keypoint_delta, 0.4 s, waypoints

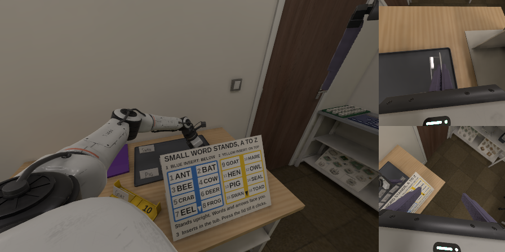R 348 67 259, 27 91 31, 75 0 -66, 128. L 104 552 601, 52 85 -1, 29 -19 -94, 2. Base. Camera 588, 0 50 87, 100 0 0

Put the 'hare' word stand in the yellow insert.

R500500500 L492444501499501502502499493 B500500500
